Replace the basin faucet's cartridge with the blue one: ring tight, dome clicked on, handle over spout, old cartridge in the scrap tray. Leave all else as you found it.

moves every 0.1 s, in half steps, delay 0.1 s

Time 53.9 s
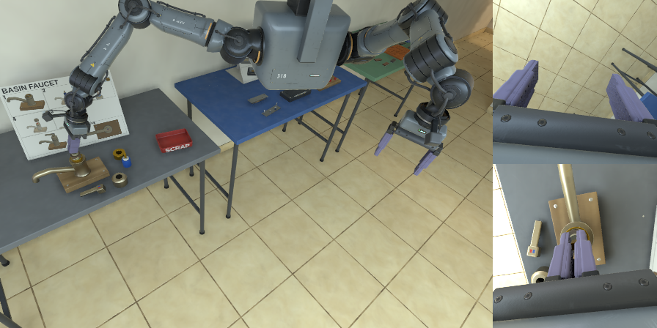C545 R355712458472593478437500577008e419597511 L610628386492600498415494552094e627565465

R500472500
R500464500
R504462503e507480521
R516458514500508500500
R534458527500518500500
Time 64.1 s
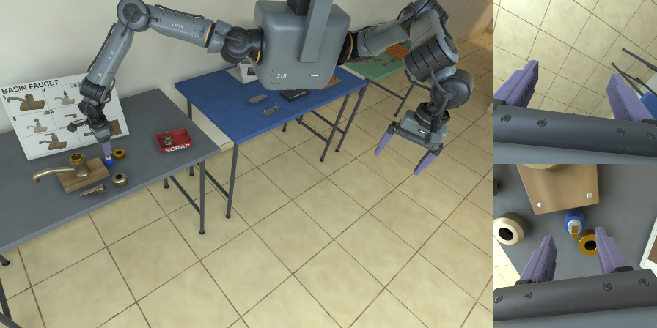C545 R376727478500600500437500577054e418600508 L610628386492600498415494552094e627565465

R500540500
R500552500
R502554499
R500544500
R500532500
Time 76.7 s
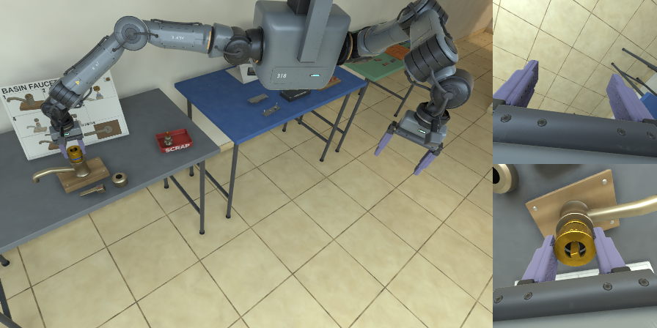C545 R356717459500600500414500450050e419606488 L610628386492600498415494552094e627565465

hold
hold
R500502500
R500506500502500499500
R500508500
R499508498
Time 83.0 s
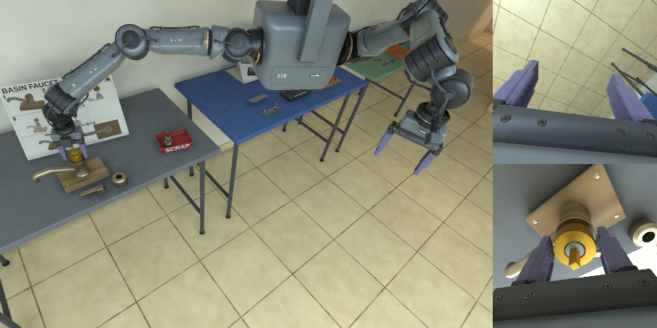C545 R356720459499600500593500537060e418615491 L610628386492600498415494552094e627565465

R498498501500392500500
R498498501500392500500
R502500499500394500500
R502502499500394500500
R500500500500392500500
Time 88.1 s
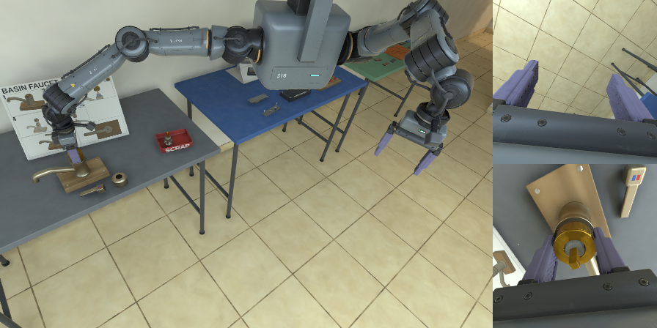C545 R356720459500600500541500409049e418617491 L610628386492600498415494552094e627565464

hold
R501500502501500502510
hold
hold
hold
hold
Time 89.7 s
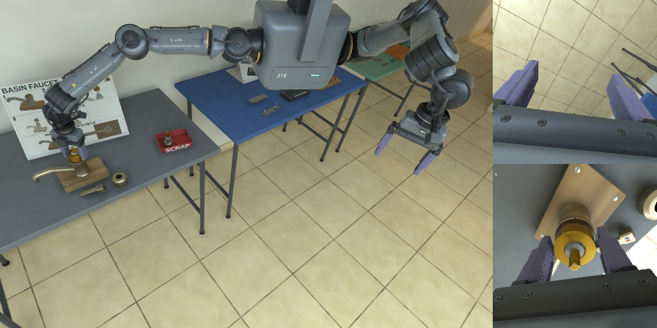C545 R356720459500600500600500496059e418616491 L610628386492600498415494552094e627565464

R499500503502394499500
R499500498500392500500
R499500498500392500500
R500498500500392500500
R500500500500394500500
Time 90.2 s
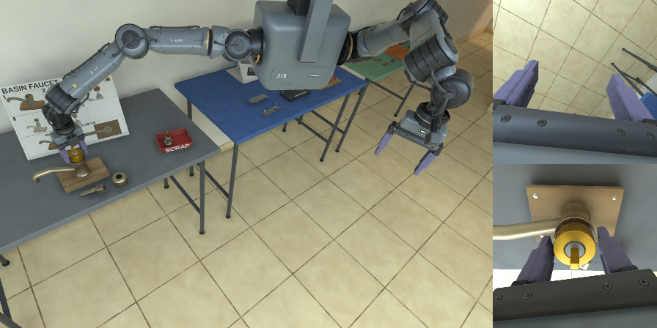C545 R356720459500600500555500584059e418615490 L610628386492600498415494552094e627565465

R500500500500394500500
R500500500500392500500
R500500500500392500500
R500500500500394500500e501494497
R500500500500394500500
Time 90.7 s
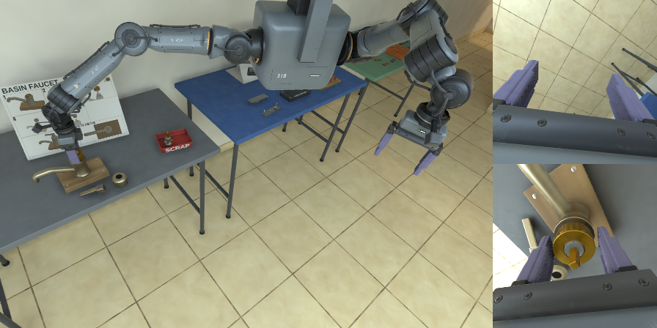C545 R356720459500600500457500590059e419612489 L610628386492600498415494552094e627565465

R499500498500392500500
R500500500500392500500
R500500500500394500500
R500500500500394500500
R500500500500394500500
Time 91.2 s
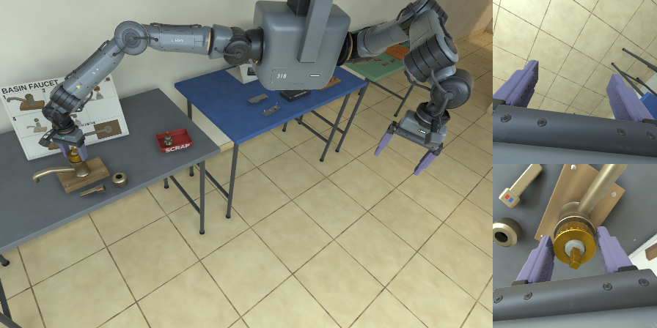C545 R356721459500600500400500510059e419609487 L610628386492600498415494552094e627565465

R500500500500410500500
R500500500500452500500
R500500500500486500500
hold
R500500500500502500460
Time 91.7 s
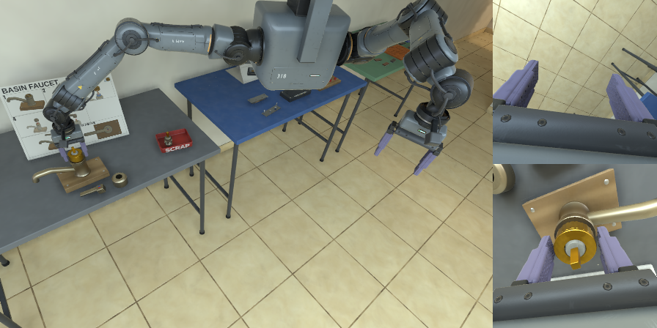C545 R356721459500600500414500449059e420607485 L610628386492600498415494552094e627565465

R500500500500502500460
R500500500500500500460
hold
hold
R500500500500500500490
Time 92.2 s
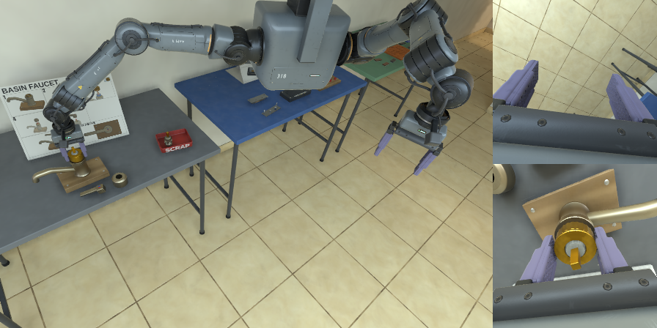C545 R356721459499600500414500450050e420607485 L610628386492600498415494552094e627565465

R500500500500514500490
R500500500500546500490
R500500500500578500500
R500500500500596500500
R500500500500604500500
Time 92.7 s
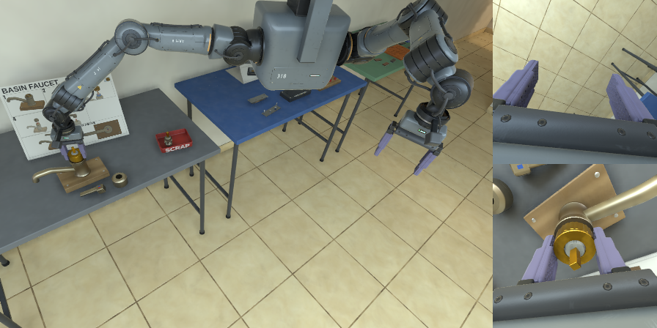C545 R356721459499600500402500480050e420608486 L610628386492600498415494552094e627565465

R500500500498606501500
R500500500498606501500
R500500500500608500500
R498500501500608500500
R498500501500606500500
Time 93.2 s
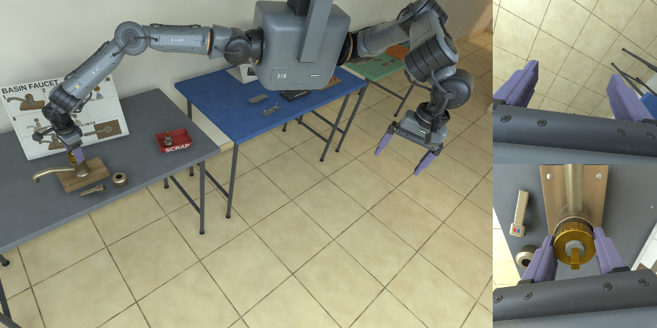C545 R356721459500600500431500573050e419611489 L610628386492600498415494552094e627565465

R498500501498606501500
R498500501498608501500
R498500501498608501500
R498500501498608501500
R498500501498606501500
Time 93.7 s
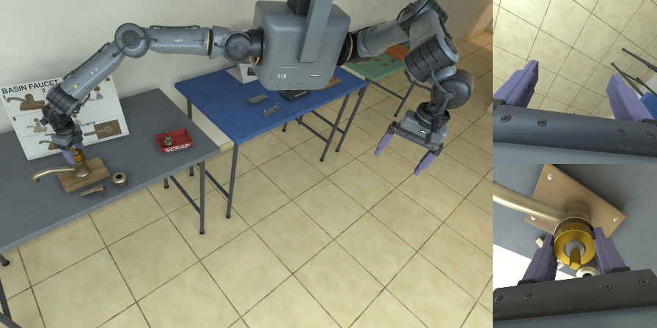C545 R356721459500600500527500596050e418614490 L610628386492600498415494552094e627565465

R498500501498606501500
R498500501498608501500
R499500503498608501500
R499500503498606501500
R499500503498608501500
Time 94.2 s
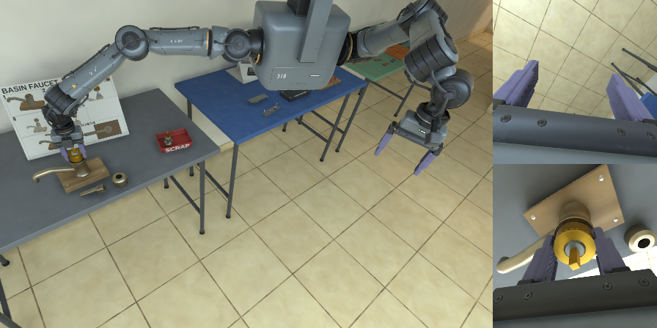C545 R356721458500600500596500527050e418616490 L610628386492600498415494552094e627565465

R499500503500608500500
R499500503500606500500
R499500503500608500500
R499500503500608500500
R501500502500590500500
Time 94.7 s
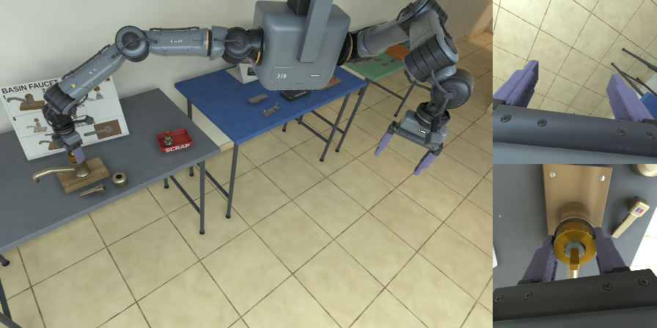C545 R356721458500600500573500432050e418617491 L610628386492600498415494552094e627565465

R501500502500548500500
hold
hold
R501500502500500500510
R501500502500500500509
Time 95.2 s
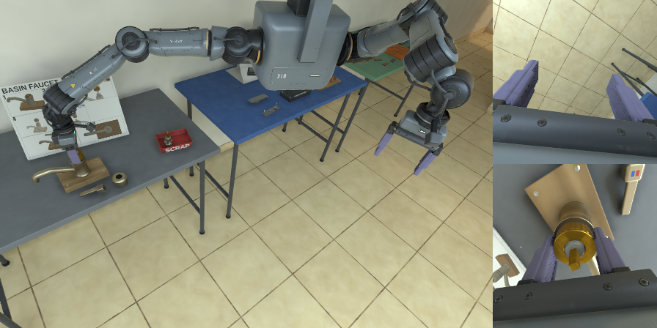C545 R356721459500600500539500408050e418617491 L610628386492600498415494552094e627565465

hold
hold
hold
hold
R499500498500496500500
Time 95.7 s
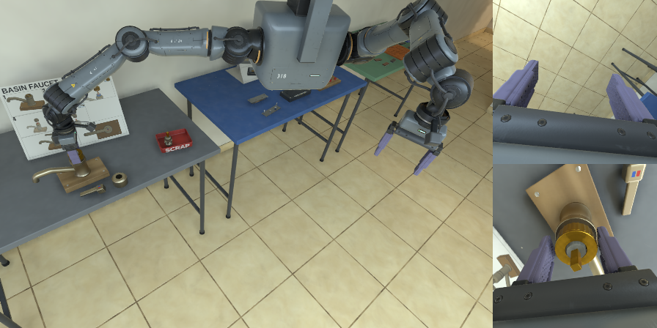C545 R356721459500600500538500408059e418617491 L610628386492600498415494552094e627565465

R500500500500470500500
R500500500500436500500
R500500500500412500500
R500500500500400500500
R500500500500394500500
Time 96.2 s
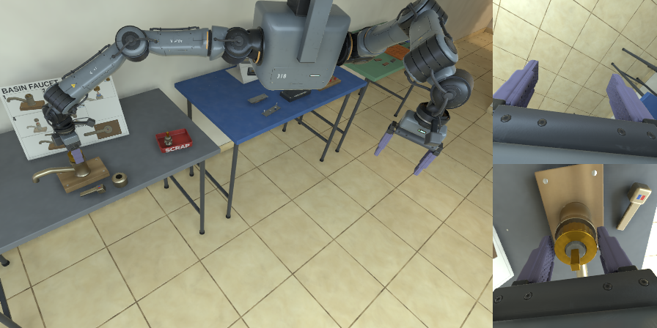C545 R356721459500600500573500432059e418617491 L610628386492600498415494552094e627565465

R500500500500392500500
R500500500501392502500
R500498500501392502500e499502503
R500498500500394500500
R501500497500394500500
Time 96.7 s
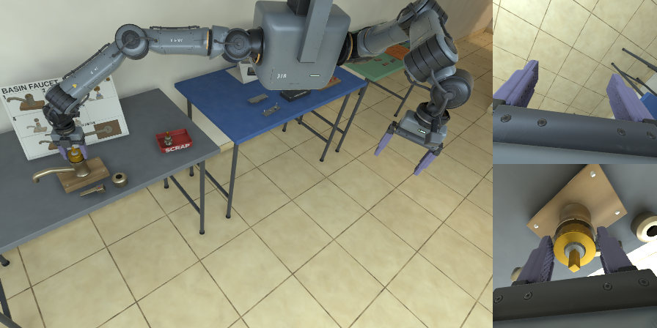C545 R356721459499600500596501527059e418616491 L610628386492600498415494552094e627565465

R499502503503392501500
R500500500502392499500
R500500500500392500500
R500500500500394500500
R500498500500394500500
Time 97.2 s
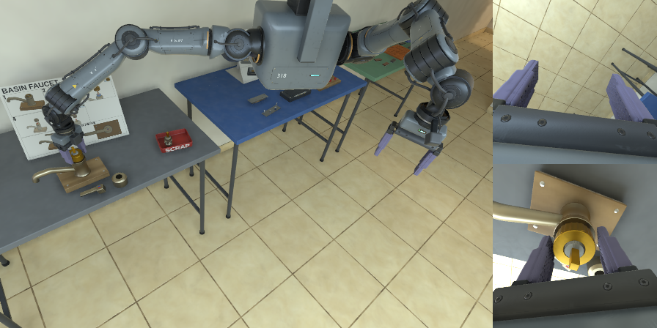C545 R356721459500600500527500596059e418615490 L610628386492600498415494552094e627565464

R499500498500392500500
R500500500500392500500
R500500500500394500500
R499500498500394500500
R499500498500392500500
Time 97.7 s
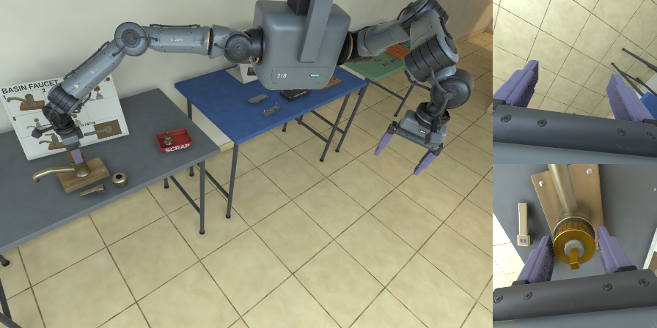C545 R356721459500600500432500573059e418612490 L610628386492600498415494552094e627565464

R500500500500392500500
R500500500500394500500
R500500500500394500500
R500500500500396500500
R500500500500430500500
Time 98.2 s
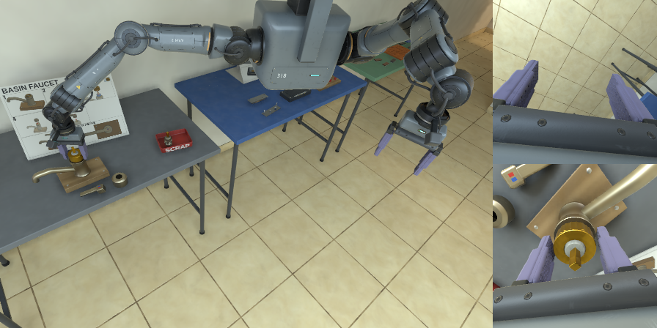C545 R356721459500600500402500479059e419609487 L610628386492600498415494552094e627565464

R500500500500472500500
hold
hold
R500500500500502500460
R500500500500502500460
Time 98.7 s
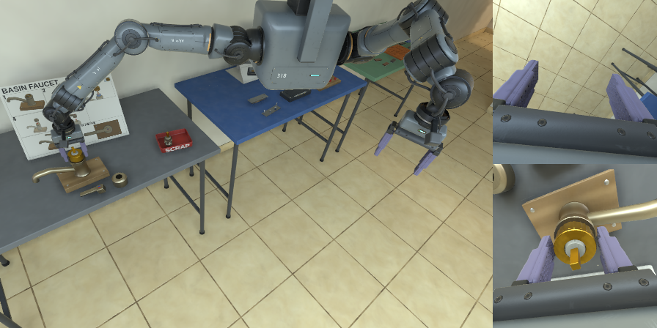C545 R356721459500600500414500449059e420608486 L610628386492600498415494552094e627565464

R500500500500500500460
hold
hold
R500500500500502500490
R500500500500514500490
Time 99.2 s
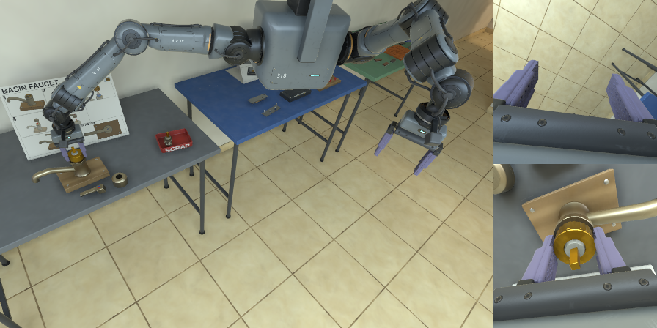C545 R356721459500600500414500449050e420608486 L610628386492600498415494552094e627565464

R500500500500546500490
R500500500500576500500
R500500500500594500500
R500500500500604500500
R500500500500606500500
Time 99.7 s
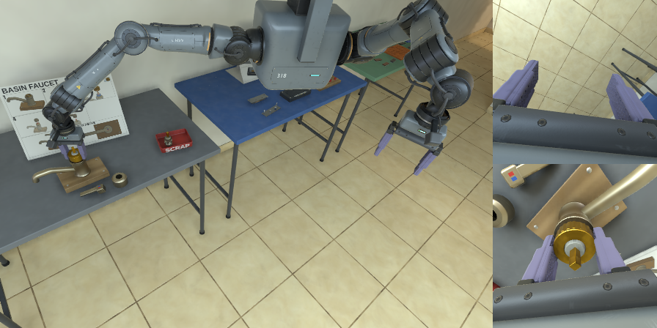C545 R356721459500600500400500499050e419610488 L610628386492600498415494552094e627565464

R499500498500606500500
R499500498500606500500
R497500499498606501500
R498500501498608501500
R498500501498606501500
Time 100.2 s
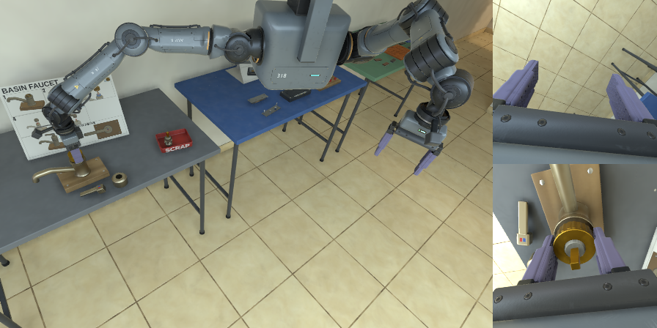C545 R357721459500600500447500585050e419613489 L610628386492600498415494552094e627565464

R498500501500606500500
R498500501500606500500
R498500501498606501500
R498500501498608501500
R498500501498608501500
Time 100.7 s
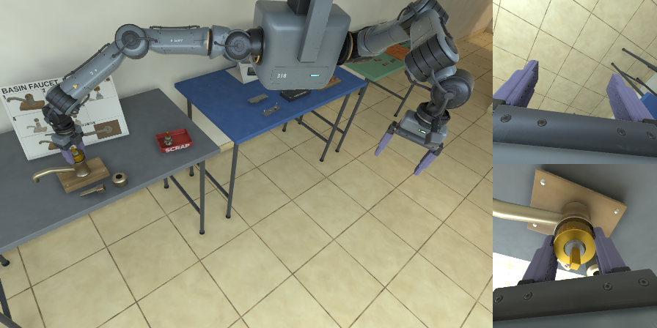C545 R357721458500600500544500590050e418615490 L610628386492600498415494552094e627565464

R498500501498606501500
R499500503498606501500
R499500503500606500500
R499500503501606502500
R499500503501606502500
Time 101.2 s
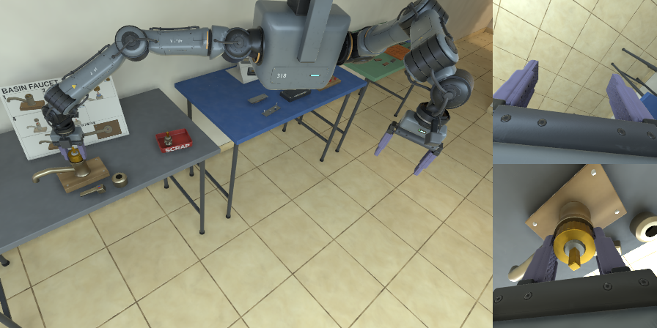C545 R356721458500600500600500510050e418616490 L610628386492600498415494552094e627565464

R500500504501608502500
R500500504501596502500
R500500504501570502500
R502500504501548502500
R502500504500540500500
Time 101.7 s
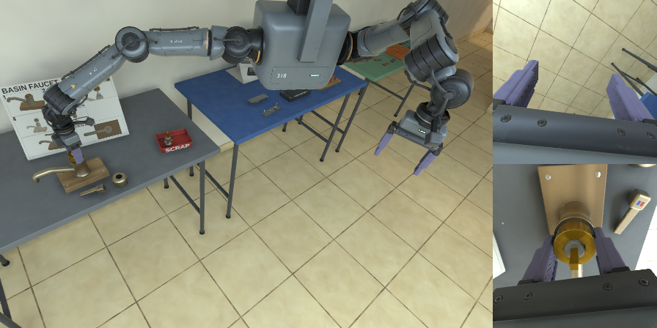C545 R356721458500600500570500429050e418617490 L610628386492600498415494552094e627565464

R502500504500540500500
R502500504500540500500
R500500500500534500500
R498500501500520500500
hold
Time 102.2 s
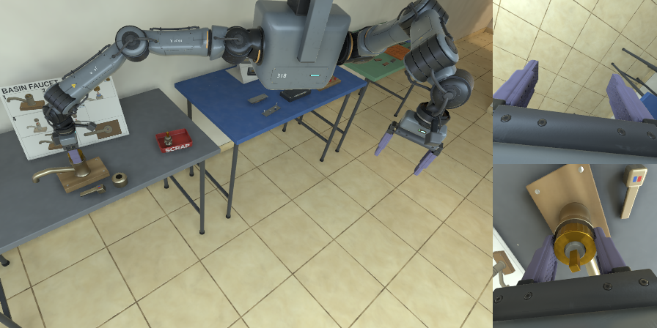C545 R357721459500600500542500409050e418617491 L610628386492600498415494552094e627565464

hold
R498500501500502500512
hold
hold
hold
R500500500
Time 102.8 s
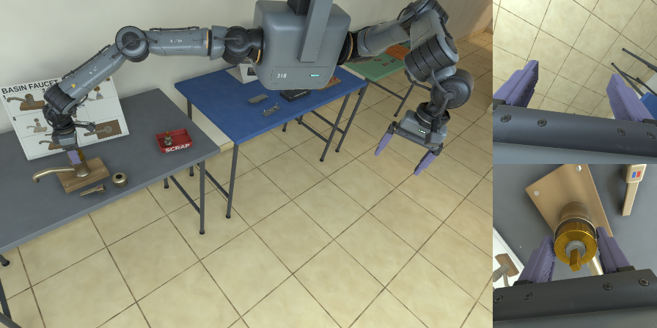C545 R356721459500600500539500408062e418617491 L610628386492600498415494552094e627565464

hold
R502490499500500500516
R500466500
R502440499502496499500e496482518
R512422498504484498500e498472526 Le498500501
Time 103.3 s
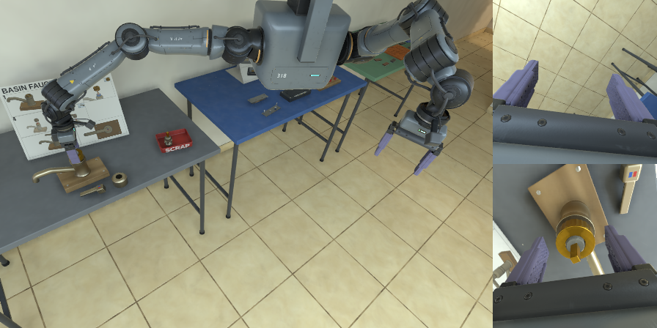C545 R356716459500600500540500408078e418615492 L610628386492600498415494552094e627565464

R531428499506462499500e498464530
R550458496510436497500e500460525
R568490496515414494500e502468517
R571498497518406495500e503474514
R570498495516404496500
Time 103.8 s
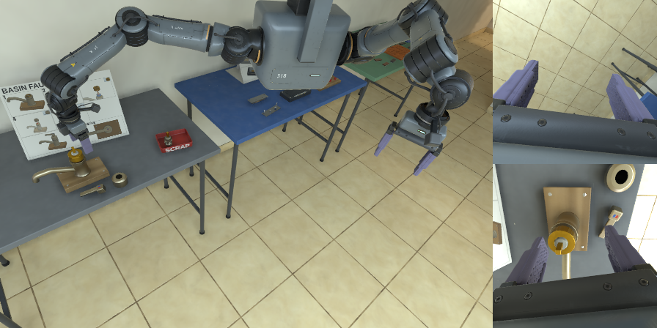C545 R369704458499600509582506443078e417606499 L610628386492600498415494552094e627565465

R570500495516404496500
R568504496516404496500
R560510494516404496500
R553518493515404499500
R545526495513404502500
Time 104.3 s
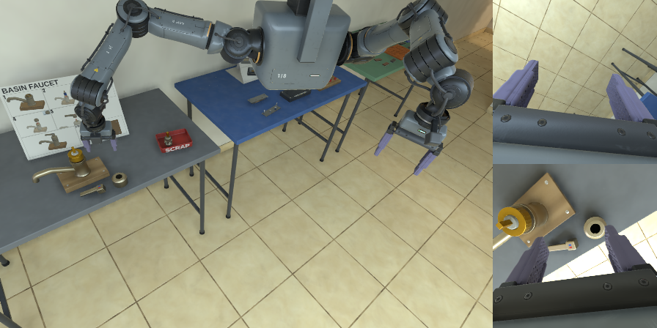C545 R386705457488597519594505533078e418599502 L610628386492600498415494552094e627565465

R534534496512406505500
R524546494511406508500e499504498
R514558493509404509500e498506496
R505568493506404512500
R499570494505408513500
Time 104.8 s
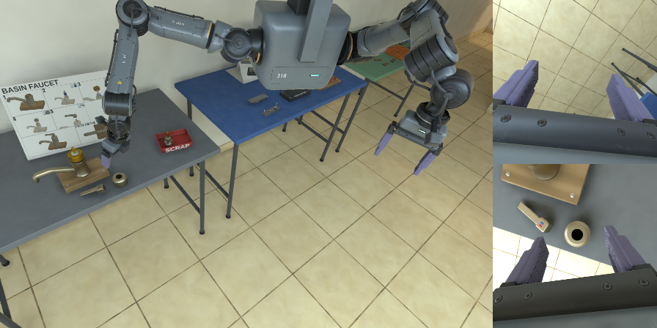C545 R393718455467594508530503595078e419598501 L610628386492600498415494552094e627565465

R498568492504414512500
R497558495501428511500
R498542496499452507500
R499526498500472504500
R498512496
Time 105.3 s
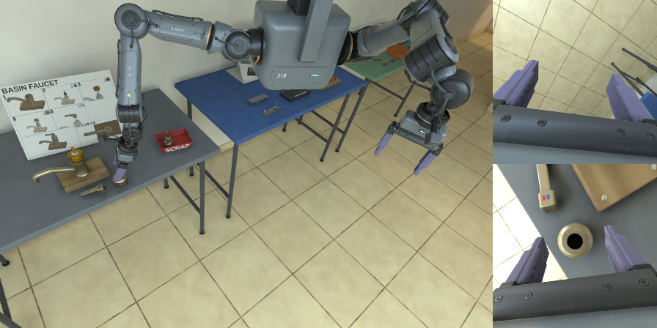C545 R393733453460591486467500594078e418601497 L610628386492600498415494552094e627565465

hold
hold
R499518498499500498500
R501536497
R502544499
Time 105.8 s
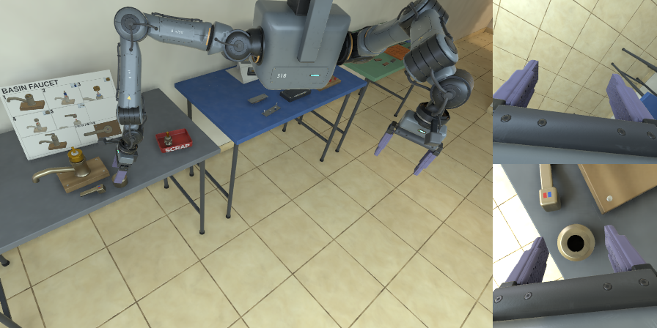C545 R393737453461591485464500593078e418603496 L610628386492600498415494552094e627565465

R499542498
R500536500
R500528500
R500514500
hold
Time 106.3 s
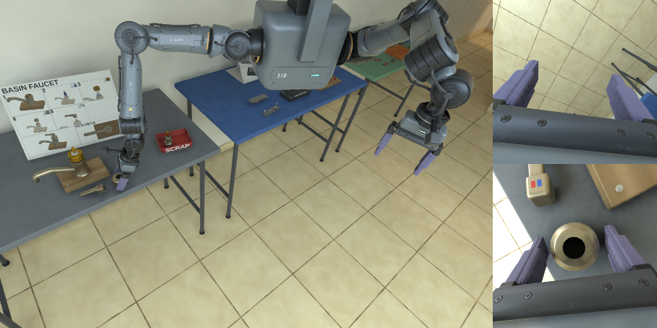C545 R393747453461591485464500593078e418612492 L610628386492600498415494552094e627565465

R500500500
hold
R500500500500500500460
R500500500500500500460
R500500500500500500460
hold
R500500500500500500460
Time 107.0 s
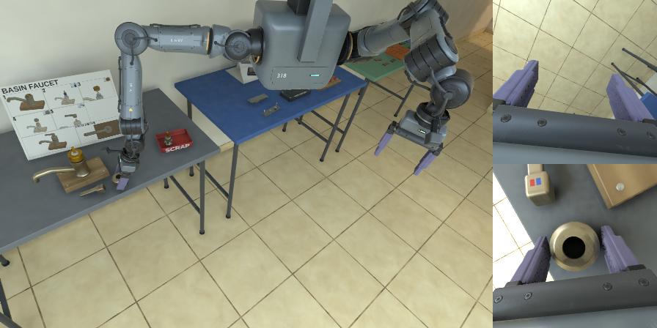C545 R393747453461591485464500593062e418612492 L610628386492600498415494552094e627565465

R500500500500500500460
R500496500500500500490
R500476500500500500490
R500454500500500500490
R497430499
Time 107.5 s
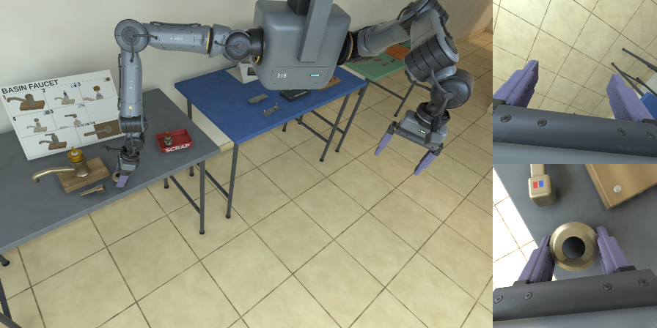C545 R393743453461591485464500593057e418611492 L610628386492600498415494552094e627565465

R499412498
R499404498e510428540
R498404501e512432545
R490406503
R477410503
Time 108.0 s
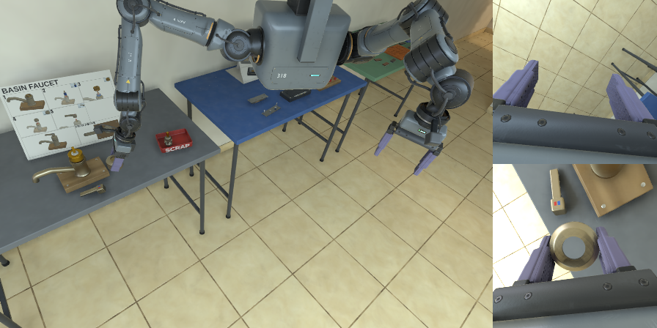C545 R393718453460591485464500593057e420593502 L610628386492600498415494552094e627565465

R454426506
R432444508
R415466510
R405484513
R405496513
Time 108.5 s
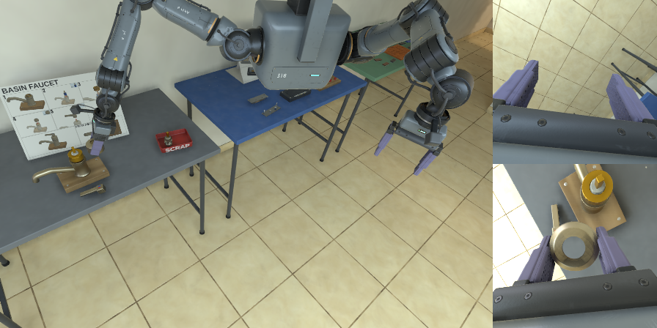C545 R376703455461591485464500593057e424581509 L610628386492600498415494552094e627565465

R408502514
R422520511
R442538510
R471542504
R491534500
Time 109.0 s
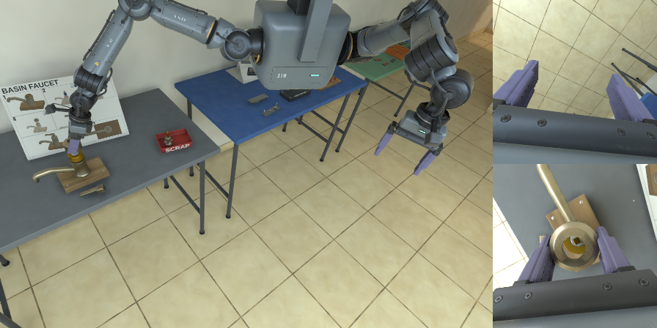C545 R355708458461591485464500593057e421589505 L610628386492600498415494552094e627565465

R500518500
hold
R500500500
hold
R500502500
R500506500
